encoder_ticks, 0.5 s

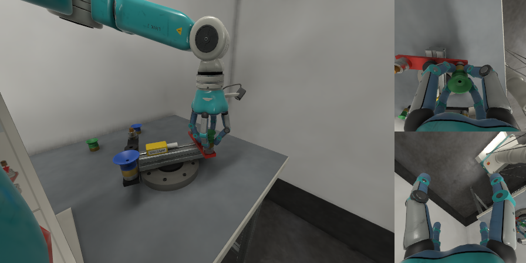R joints 95 66 -68 85 -75 105 132, 492 -310 360, 0 0 -100, 0 100 0, 126, tips 0 -73 123, 72 0 123, 0 72 123, -72 0 123. L joints 78 65 -86 115 -93 72 -3, 409 253 116, 1 -1 -100, 37 -93 2, 26, tips 0 18 124, 20 0 123, 0 -22 124, -20 0 123. Torso joints 515. Base. Head 41 25. Camera 145 61 291, 68 60 -43, 66 -75 0
3125,2800,1279,3017,1194,3239,3551,126,0,-73,123,72,0,123,0,72,123,-72,0,123,2934,2792,1073,3360,988,2869,2019,26,0,18,124,20,0,123,0,-22,124,-20,0,123,515,0,0,2048,2519,2335

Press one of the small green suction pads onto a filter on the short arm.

3125,2799,1279,3017,1194,3239,3551,126,0,-73,123,72,0,123,0,72,123,-72,0,123,2929,2788,1070,3357,982,2866,2020,11,0,10,120,10,-1,118,1,-10,118,-9,-1,118,515,0,0,2048,2519,2335
